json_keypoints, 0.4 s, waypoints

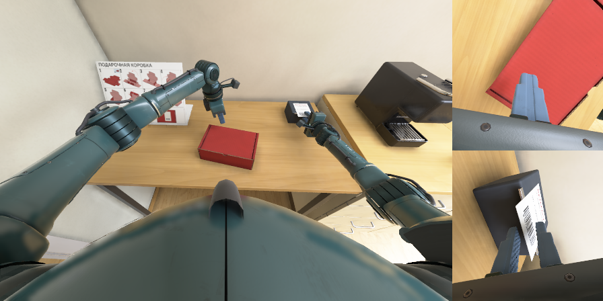R 713 -405 877, 96 -4 -28, 28 -1 96, 22. L 595 17 951, 8 -20 -98, -98 -17 -4, 0. Base. Head 0 52. Camera 105 0 1372, 62 0 -79, 0 -100 0
{"right": {"points": [597.5, -400.0, 910.8, 706.7, -405.0, 857.0, 718.5, -405.6, 897.4]}, "left": {"points": [586.3, 41.1, 1068.3, 585.5, 15.1, 950.7, 605.2, 18.5, 951.5]}, "base": [0.0, 0.0, 0.000], "head": [0.000, 0.907]}

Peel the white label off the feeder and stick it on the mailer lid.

{"right": {"points": [597.3, -400.1, 910.2, 709.7, -405.3, 867.2, 715.2, -405.5, 886.5]}, "left": {"points": [586.2, 40.9, 1068.4, 585.4, 14.9, 950.8, 605.1, 18.3, 951.6]}, "base": [0.1, 0.0, 0.000], "head": [0.001, 0.907]}
